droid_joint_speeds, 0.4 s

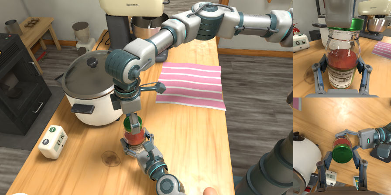R joints 98 -1 -93 58 -83 91 -149, 561 60 172, 0 0 -100, -47 88 0, 59. L joints 40 43 -63 101 162 2 71, 566 55 76, 65 -76 -9, -76 -65 0, 73. Torso joints 415. Camera 429 420 687, 15 -66 -73, -98 -17 -5

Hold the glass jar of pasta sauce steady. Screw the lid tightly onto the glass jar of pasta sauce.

[-0.03, 0.00, -0.02, 0.01, -0.02, -0.03, 0.00, 0.49, 0.00, -0.01, 0.01, -0.01, 0.00, -0.01, 0.00, 0.35, 0.000]
